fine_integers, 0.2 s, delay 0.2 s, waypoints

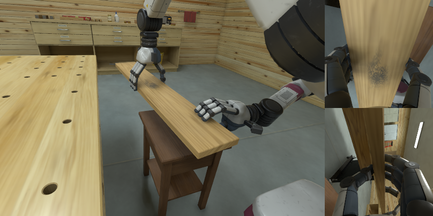R 417 219 730, 7 100 1, 0 -1 100, 14, tips 0 -15 144, 23 16 146, 0 16 146, -23 16 146. L 715 297 738, 0 -1 -100, 11 -99 1, 114, tips 0 67 146, 23 -65 147, 0 -65 147, -23 -65 147. Camera 81 480 979, 82 -32 -47, -34 -94 6
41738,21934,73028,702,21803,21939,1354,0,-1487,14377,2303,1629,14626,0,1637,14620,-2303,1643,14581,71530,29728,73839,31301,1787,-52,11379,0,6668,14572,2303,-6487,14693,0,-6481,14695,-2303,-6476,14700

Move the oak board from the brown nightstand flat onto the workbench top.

41544,27322,78028,-324,22296,22405,3,0,1489,12580,2303,-123,13861,0,-119,13862,-2303,-110,13854,70467,38617,78839,31212,3269,-25,9950,0,2624,14700,2303,-4157,14984,0,-4155,14984,-2303,-4153,14985
